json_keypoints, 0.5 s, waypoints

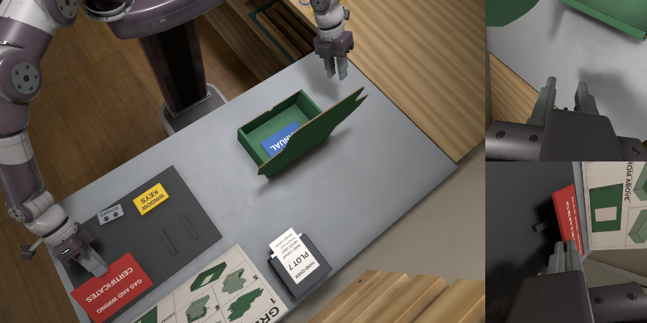R 567 -565 887, 75 2 -66, 66 2 75, 5. L 488 276 956, 51 11 -85, -83 -17 -53, 30. Base. Camera 738 -274 1607, -26 22 -94, 58 82 3
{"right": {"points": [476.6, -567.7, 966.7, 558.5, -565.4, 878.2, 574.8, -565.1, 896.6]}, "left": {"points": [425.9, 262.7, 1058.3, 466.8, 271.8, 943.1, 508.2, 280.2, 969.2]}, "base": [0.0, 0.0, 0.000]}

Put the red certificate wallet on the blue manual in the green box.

{"right": {"points": [491.5, -566.8, 993.5, 574.7, -564.4, 906.4, 587.9, -564.1, 921.4]}, "left": {"points": [425.5, 263.1, 1058.3, 466.6, 272.0, 943.1, 508.0, 280.5, 969.3]}}
